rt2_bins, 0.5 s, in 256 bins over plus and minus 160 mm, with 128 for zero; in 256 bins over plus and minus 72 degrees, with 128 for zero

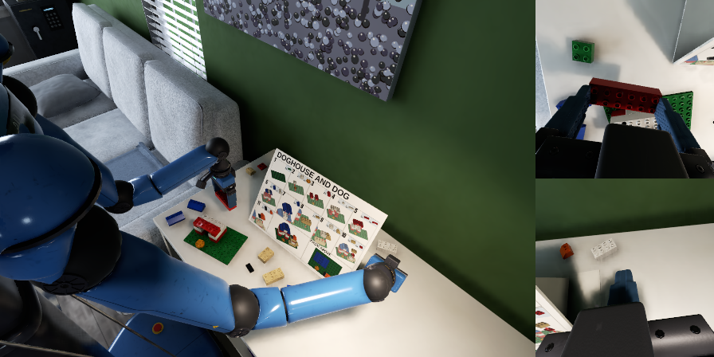R 698 -428 135, 76 9 -64, 11 -99 0, 0. L 502 137 99, 1 0 -100, -5 -100 0, 89. Base. Camera 126 -548 978, 45 53 -72, 76 -65 0

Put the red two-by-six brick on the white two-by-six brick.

0 128 128 128 128 128 128 251 72 107 124 128 128 163 42 128 128 128
